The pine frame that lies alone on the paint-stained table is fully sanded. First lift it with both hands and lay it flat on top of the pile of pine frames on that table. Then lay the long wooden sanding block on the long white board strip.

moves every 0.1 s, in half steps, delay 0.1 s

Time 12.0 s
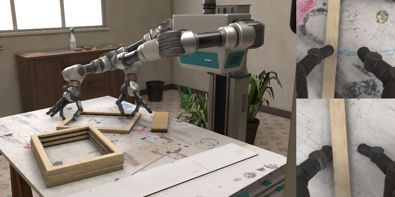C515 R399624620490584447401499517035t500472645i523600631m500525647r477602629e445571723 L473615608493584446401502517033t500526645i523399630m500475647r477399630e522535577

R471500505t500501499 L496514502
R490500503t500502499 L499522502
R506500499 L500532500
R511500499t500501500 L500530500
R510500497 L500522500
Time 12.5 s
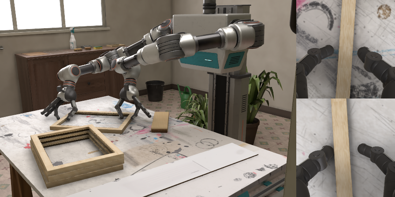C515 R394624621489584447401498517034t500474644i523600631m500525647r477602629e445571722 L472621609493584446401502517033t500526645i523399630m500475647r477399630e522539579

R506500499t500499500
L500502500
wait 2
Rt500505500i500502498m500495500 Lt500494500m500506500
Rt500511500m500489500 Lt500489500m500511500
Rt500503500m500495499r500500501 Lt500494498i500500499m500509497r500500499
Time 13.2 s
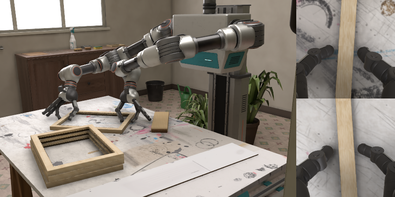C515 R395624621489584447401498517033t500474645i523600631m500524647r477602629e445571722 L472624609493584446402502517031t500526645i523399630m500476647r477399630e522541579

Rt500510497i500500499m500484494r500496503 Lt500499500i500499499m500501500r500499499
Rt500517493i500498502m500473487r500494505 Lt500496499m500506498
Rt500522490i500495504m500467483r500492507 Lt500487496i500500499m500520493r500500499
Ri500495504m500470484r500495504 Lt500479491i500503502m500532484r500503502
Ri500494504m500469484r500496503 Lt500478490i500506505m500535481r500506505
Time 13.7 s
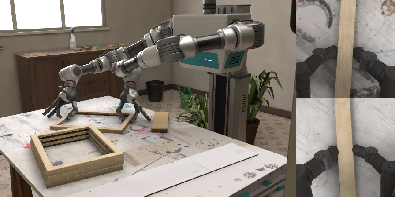C515 R395624621489584447402498517016t500482643i523596635m500516645r477594636e445571722 L472624609493584446401502517017t500518644i523401632m500483646r477401632e522541579

R501492498t500520491i500495503 L500494500i500505504r500505504
R503480500i500496503r500497502 L500480500i500504502r500504502
R503468500i500494503 L498466499i500503502r500503502
R501456498 L498456499i500503502r500503502
R501444498i500497502m500468483r500498501 L499446494500504500500i500506503r500506503
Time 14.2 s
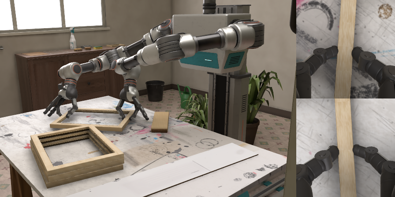C515 R395620621489584447402498517016t500483643i523589640m500516645r477590640e444569723 L472620608493584446401502517015t500517644i523410639m500484646r477410639e522538578

R504434501501504498500i500495502 L498436486500506500500i500504503r500504503
R507428500501512498500r500497502 L498428470500510500500i500503502r500503502
R510426497500518500500i500497501r500496502 L497424452499518502500i500503501r500503501
R511432489500520500500i500496502r500497502 L494432435499522502500i500499499r500499499
R513444477500522500500 L492444418500524500500i500501500r500501500
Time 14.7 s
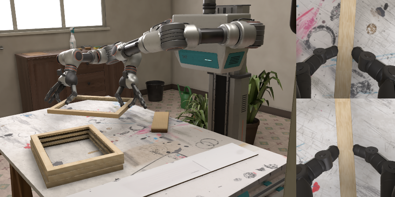C515 R396602621485584448403498526016t500483643i523581644m500516645r477586641e441562725 L472602602488584447403502526015t500517644i523415643m500484646r477415643e525525569

R513460467500524500500r500498501 L488460407498524499500i500503501r500503501
R515474461498524499500r500499500 L487474402498524499500
R517484458498524499500 L487484399500524500500i500504502r500504502
R519492456500524500500r500499500 L484488399500526500500i500504502r500504502
R521494456500524500500r500497501 L484494399500526500500
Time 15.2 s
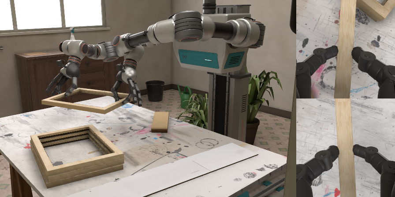C515 R399592612473584453412498547016t500483643i523577645m500516645r477583643e439558718 L469592577476584451412502547015t500517644i523419644m500484646r477419644e538516550

R521498456500526500500 L481498400502526501500
R523502454500526500500r500496502 L480500401500526500500
R525504451501526498500 L480502401499526502500
R526504450500526500500 L478504400499526502500
R529504446500526500500 L476504400500526500500
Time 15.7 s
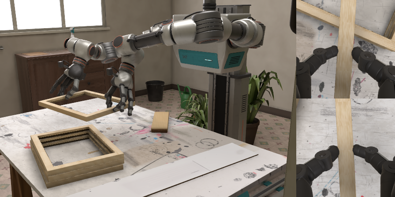C515 R404592600463584461426498567016t500483643i523577646m500516645r477579645e439558704 L463592549465584459426503568015t500517644i523422645m500484646r477422645e553517535

R527506445500524500500 L476504403502524501500
R528506441500524500500 L476506403500524503500
R526508440500522500500e520506422 L476506406499522502500
R524508443500518500500 L479506413499520502500
R518506451500516500500 L482506428499516502500
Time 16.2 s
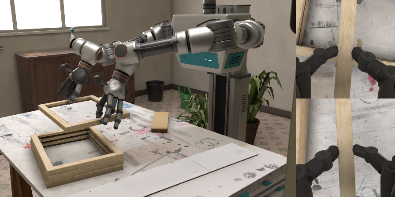C515 R411594585455584471444498583016t500483643i523577646m500516645r477578645e442558685 L457594521457584468444502583015t500517644i523422645m500484646r477422645e561524528

R513504460499512502500 L487504447499512502500
R510504475 L492504468
R505502491500502500500 L497500488
hold
hold
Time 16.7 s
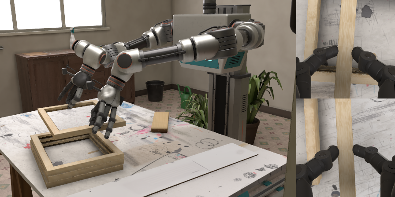C515 R415595576452584475452498588016t500483643i523577646m500516645r477578645e446558674 L453595508454584472452503587015t500517644i523422645m500484646r477422645e562529527

hold
R501502478 L500502480
R500504457500498500500 L499506459
R500508442499498502500 L500510444
R500510434 L499512439500500503500
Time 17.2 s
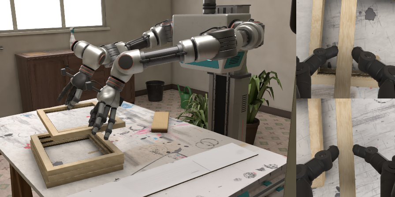C515 R415596572452584475451498587016t500483643i523577646m500516645r477578645e447557669 L453595504454584471451503587015t500517644i523422645m500484646r477422645e562531528

R499512439e526474440 L498514440
R500516444499498502500e527476445 L499520449
R499522456e527488455 L499524459
R501530466e524492466 L499530469
R500532477e518494473 L497534480
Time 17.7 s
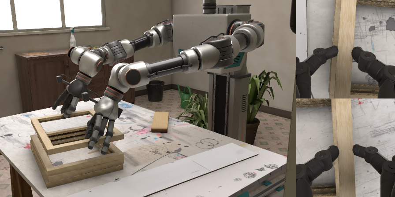C515 R414600556452584475451498587016t500483643i523577646m500516645r477578645e455552654 L453600489453584472451502587015t500517644i523422645m500484646r477422645e559538530

R501532488 L497532490
R501528496 L500528497
R501524498 L499522502
R501518498 L499518502
R501512498 L499514502
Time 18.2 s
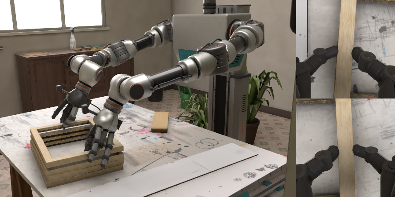C515 R414609553451584475451498587016t500483643i523577646m500516645r477578645e459553649 L453609485453583472451502587015t500517644i523422645m500484646r477422645e556544533

hold
hold
hold
R500502500500500500500t500510496m500482493 L499502502t500489496m500519493
Rt500501500m500499500 Lt500499500m500501500
Rt500499500m500501500 L500502503t500501500m500499500
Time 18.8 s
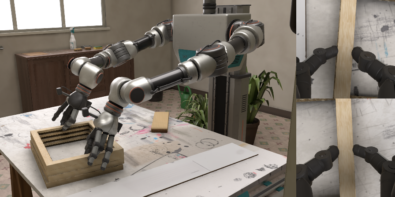C515 R414611553451583474451498587016t500483643i523577646m500516645r477578645e460553649 L453611485452583471451502587016t500517644i523422645m500483646r477422645e556545533

Rt500499500m500501500 L499500502t500502500m500499500
R500498500t500498500m500501500 L500486500t500503500m500500499
R500492500t500497500m500501500 L502470504t500503500m500499499
R502486501t500490500i500510495m500509500r500510495 L508458516t500509500i500490495m500493499r500490495
R502484501t500485501i500514492m500516500r500514492 L516454532t500514500i500485491m500486500r500485491
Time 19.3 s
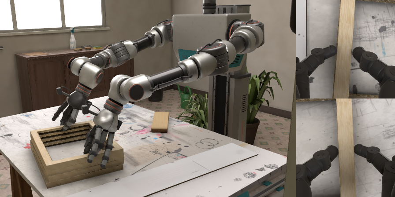C515 R414610553451584474451498587022t500480644i523577646m500519646r477578645e459553649 L453608486452583472451502587022t500520644i523422645m500480646r477422645e557543532

R502482501t500480501i500514492m500519500r500518489 L525456550501498498500t500519501i500485491m500483501r500485491
R502478501500498500500t500479501i500513491m500519501r500515489 L533464568504494498500t500520500i500487491m500482500r500487491
R500478503t500479500i500512491m500519500r500510492 L538472582504488498500t500521500i500489492m500481500r500489492
R501478506t500481500i500509493m500518500 L542480590505484496500t500521500i500492494m500481500r500492494
R502476507i500506495r500504496 L542486593506482495500i500495496m500486500e515452494
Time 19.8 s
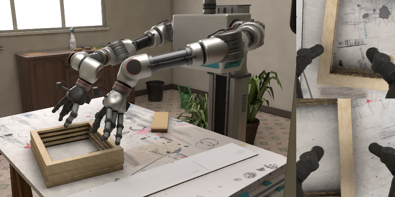C515 R415605553452584474450498587070t500456645i523596634m500544647r477598633e458551651 L460597501454584470447501585067t500542645i523402633m500458647r477402633e568530524

R502478507r500504496 L542488593506480495500r500498498e506456499
R504478505 L542490593506478495500
R505478506 L542494593506478492500
R504478508 L541496595506476492500r500498498
R504478511 L541498595506474495500r500497497
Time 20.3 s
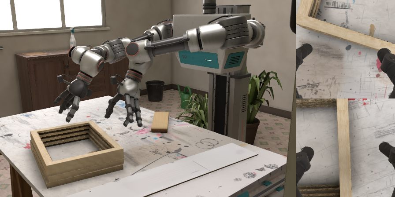C515 R416598555452583474450498587094t500444645i523602629m500556647r477597634e455549653 L473594527463587466431499573095t500557645i523398629m500444647r477400631e570520524

R505480514r500504497 L541498595504474495500
R506482512 L539498593504474495500
R506482512 L541502595504474495500
R506482512r500504496 L541504595504474495500e454490530
R507482513 L541504595502474494500
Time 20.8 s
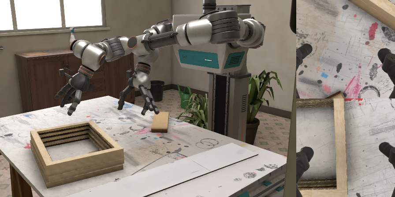C515 R417593558451583474450498587095t500443645i523602629m500556646r477599632e452548657 L484593553475589461416499554095t500557645i523398629m500444647r477400631e562516528

R508482516r500504497 L541504595502474494500
R508484516r500503498 L541506595501474496500
R508484516r500503497 L541510595500474497500
R508486516 L542512596500476497500
R509486517r500502498 L542514593500476497500
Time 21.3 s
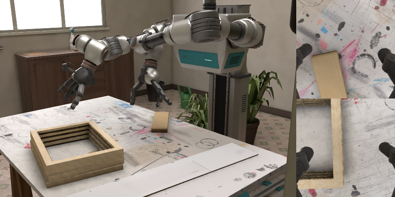C515 R419588563451583474450498587095t500443645i523602629m500556646r477601630e449547661 L496595579487590457405501531095t500557645i523398629m500444647r477400631e548516539

R509486517 L542518590500478497500
R508488519 L543522589500480497500
R509490517 L541530582500482497500
R508490516 L533538571500486497500e457518563
R506492512 L525542547500490500500e468502551
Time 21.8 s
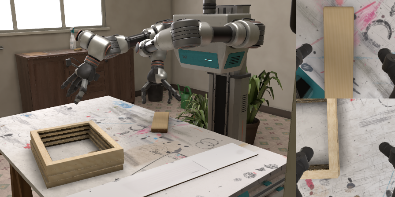C515 R422584568452583474450498586095t500443645i523602629m500556646r477601631e446546666 L508600604498589455401503511095t500557645i523398629m500444647r477400631e533524554

R505494509 L514540521e484508528
L506526505e494510511
hold
R500500500 L500500500
hold
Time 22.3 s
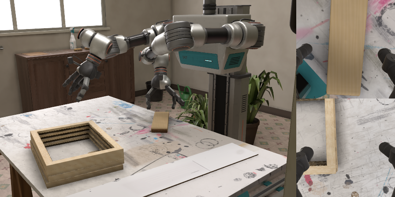C515 R423583570452583474450498587095t500443645i523602629m500556646r477601631e445546667 L512609610500589454400503507095t500557645i523398629m500444647r477400631e529526562

hold
hold
L498516496t500495500m500505500r500498498
L496534492
L497542490500500497500m500505500
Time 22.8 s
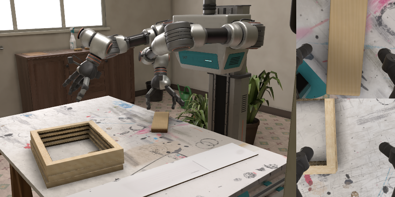C515 R423583570452584474450498587095t500443645i523602629m500556646r477601631e445546667 L512610610499589455400503507094t500557645i523398629m500445647r477400631e529527561

L499544489r500497497
L500540490500500500500t500500501m500505500r500497497
L500532493t500492501i500502502m500516500r500499499
L501526496t500500499i500500499m500501500r500497497
L501520496t500499499m500496500r500497498
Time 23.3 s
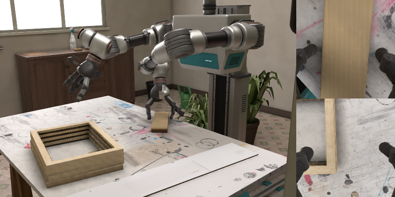C515 R423583570452584474450498587095t500443645i523602629m500556646r477601631e445546667 L511621607501589454400504507080t500552646i523398630m500454647r477401633e529533561

L500510497t500502499i500498498m500491500
Li500498498m500496500r500496496
hold
L500500500
Lt500496500i500496497m500502500
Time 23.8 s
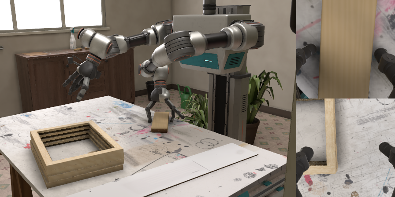C515 R423583570452584474450498587095t500443645i523602629m500556646r477601631e445546667 L511624607500589455400504507084t500552645i523401632m500450647r477398630e529535561

Lt500490500m500508500
Lt500487500m500511500
Lt500490500m500511500
Lt500506500m500505500
Lt500498500i500502502m500514498r500502502
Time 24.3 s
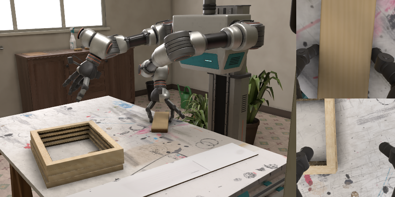C515 R423583570452584474450498587095t500443645i523602629m500556646r477601631e445546667 L511624607500589455400504507068t500543645i523398629m500457647r477397629e529535561

Lt500486498i500505505m500528494r500505504
Lt500475496i500506505m500536490r500506505
L500498500t500474496i500506505r500506505
L500486500t500471495i500506505m500538489r500506505
L500472497i500506505r500507505
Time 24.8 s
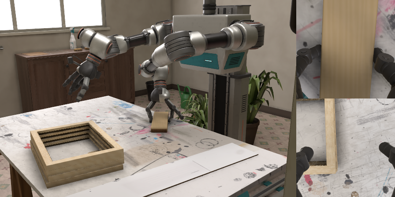C515 R423583570452584474450498587095t500443645i523602629m500556646r477601631e445546667 L511624607500589455400504507066t500545645i523403634m500462646r477403633e529535561

L499460494i500507505r500507505
L501450488r500507504
L503446470r500507504
L502448448500504500500i500502501r500507504
L505460425498510499500i500502501r500507504
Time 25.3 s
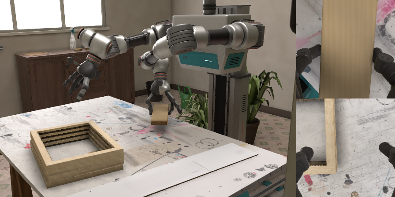C515 R423583570452584474450498587095t500443645i523602629m500556646r477601631e445546667 L512612603500589455400504507065t500544645i523411640m500461646r477413640e532527556

L505474408498516499500i500502501r500507504
L507486399500520500500i500503502
L507492396500524500500
L507496396500526500500e583470435
L508500395498526499500e588474439
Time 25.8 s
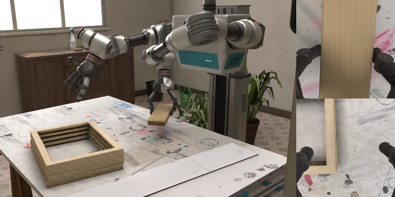C515 R423583570452584474450498587095t500443645i523602629m500556646r477601631e445546667 L513606578493589455403504523065t500544645i523414642m500461646r477421645e550517537

L507500396498526499500e587480446
L507502396500528500500e593486451
L508504395500528500500e597490456
L509506396500528500500e596496463
L507504396499528502500e594498469
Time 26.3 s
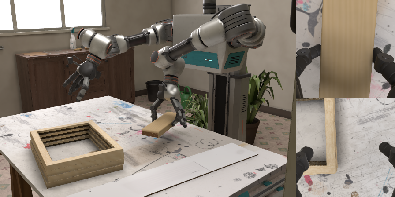C515 R423583570452584474450498587095t500443645i523602629m500556646r477601631e445546668 L515607549482589459413505548065t500544645i523415643m500461646r477422645e576512522

L507506396499528502500e590504476
L507504396500528500500e593520478
L508506395500528500500e589530483
L508508395499526502500
L508506398499524502500
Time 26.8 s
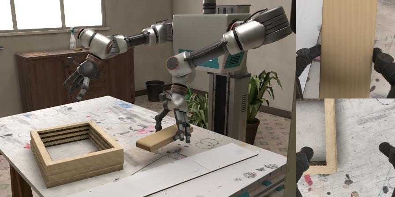C515 R423583570452584474450498587095t500443645i523602629m500556646r477601631e445546667 L516609519471590466429504570065t500544645i523415643m500461646r477422645e601516515

L505504405500520500500e549532495
L505506415500518500500
L505506431499514502500
L502502451499508502500
L501498476
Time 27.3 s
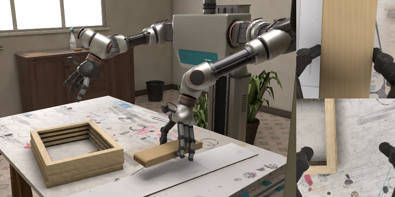C515 R423583570452584474450498587095t500443645i523602629m500556646r477601631e445546667 L518611494465590472443504582065t500544645i523415643m500461646r477422645e613523514

hold
L500500500
hold
L500500497
L501506486
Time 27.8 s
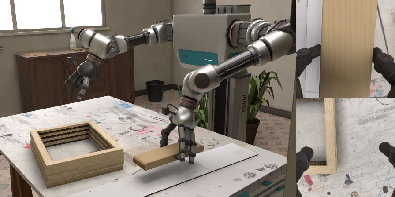C515 R423583570452584474450498587095t500443645i523602629m500556646r477601631e445546667 L518611491465589472444504583065t500544645i523415643m500461646r477422645e613524514

L501516473499502502500
L501528473
L502534481
L502532491
L501528498
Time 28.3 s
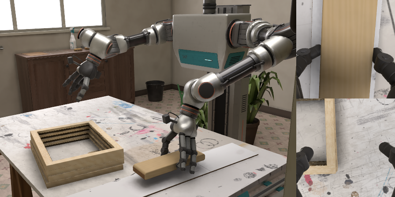C515 R423583570452584474450498587095t500443645i523602629m500556646r477601631e445546667 L518617485464589472445504583065t500544645i523415643m500461646r477422645e612527514

L500522500
L500516500
L500506500
hold
hold
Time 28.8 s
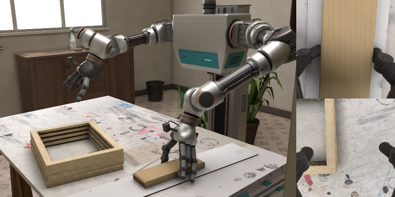C515 R423583570452584474450498587095t500443645i523602629m500556646r477601631e445546667 L519623485464589472445504583065t500544645i523415643m500461646r477422645e611530514

L500500500t500486499m500521497
L500502500t500499500m500501500
Lt500501500m500499500
L500500500t500502500m500499500
L500490500t500502500m500499500
L500478500t500503500m500499500
L503466502t500509500i500493495m500490500r500490495
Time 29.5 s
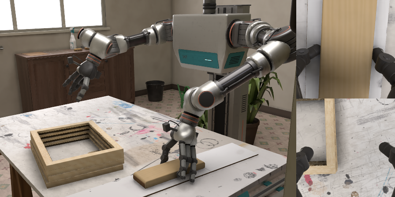C515 R423583570452584474450498587095t500443645i523602629m500556646r477601631e445546667 L518622485464589472445504583071t500546645i523415643m500458647r477422645e611530514

L505458506t500513500i500491494m500486500r500486492
L508450506t500516500i500490493m500482500r500486492e519470502
L511440509t500513500i500490492m500486500r500489492e526470502
L516430512t500509500i500491493r500491493e535472504
L521426516i500493494r500492494
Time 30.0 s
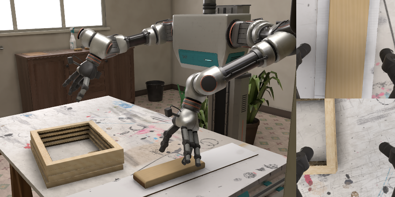C515 R423583570452584474450498587095t500443645i523602629m500556646r477601631e445546667 L520609487464589472445504583104t500562645i523405635m500440647r477407637e616524514

L522424517r500493495
L522428517t500500499i500499499
L519442515i500496497
L514458511i500496496
L506478505i500498498r500499499
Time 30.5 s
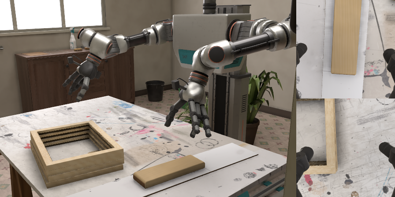C515 R423583570452584474450498587095t500443645i523602629m500556646r477601631e445546667 L526590491464589472445504583111t500565645i523399631m500437647r477398630e627518516

hold
hold
hold
hold
hold
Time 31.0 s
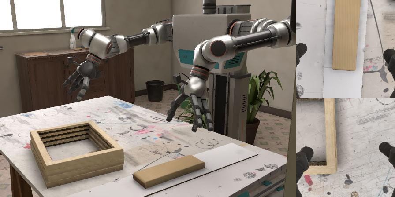C515 R423583570452584474450498587095t500443645i523602629m500556646r477601631e445546667 L527587492464589472445504583111t500565644i523397629m500437647r477397629e629517517

hold
hold
hold
hold
hold
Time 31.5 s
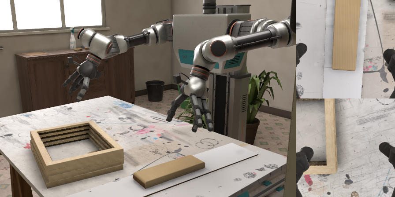C515 R423583570452584474450498587095t500443645i523602629m500556646r477601631e445546667 L527587492464589472445504583111t500565644i523397629m500437647r477397629e629517517

hold
hold
hold
hold
hold
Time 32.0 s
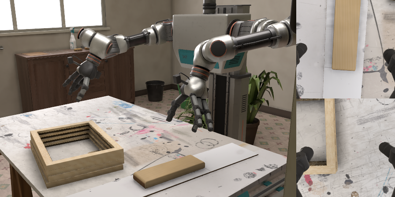C515 R423583570452584474450498587095t500443645i523602629m500556646r477601631e445546667 L527587492464589472445504583111t500565644i523397629m500437647r477397629e629517517

done
